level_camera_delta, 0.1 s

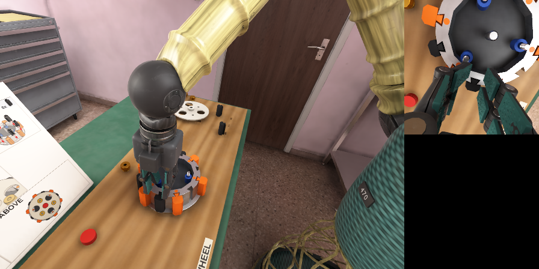R -60 362 283, -2 100 2, 97 3 -23, 30. Camera 463, 6 60 80, 99 -10 0

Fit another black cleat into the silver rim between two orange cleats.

R505506500497501497496
